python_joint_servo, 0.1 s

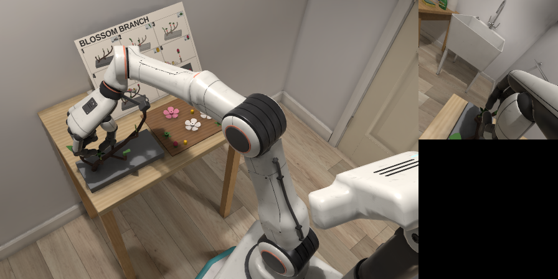R joints 7 21 87 19 83 -116, 647 83 131, 1 6 -100, 31 95 6, 0, tips 25 50 155, 27 77 157, 9 64 91, -14 60 82, -31 59 74. Torso joints 346. Base. Camera 44 412 997, 34 -52 -79, -80 -59 4
arm.servo_j([0.116, 0.368, 1.512, 0.333, 1.441, -2.032])
arm.gripper.move(0.000)
arm.move_thumb(0.025, 0.050, 0.155)
arm.move_index(0.027, 0.077, 0.157)
arm.move_middle(0.009, 0.064, 0.091)
arm.move_ring(-0.014, 0.060, 0.082)
arm.move_little(-0.031, 0.059, 0.074)
torso.move(0.346)
base.move(0.000, 0.000, 0.000)

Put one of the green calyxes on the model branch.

arm.servo_j([0.117, 0.372, 1.518, 0.338, 1.433, -2.037])
arm.move_thumb(0.026, 0.055, 0.153)
arm.move_index(0.027, 0.073, 0.156)
arm.move_ring(-0.014, 0.061, 0.081)
arm.move_little(-0.030, 0.059, 0.074)
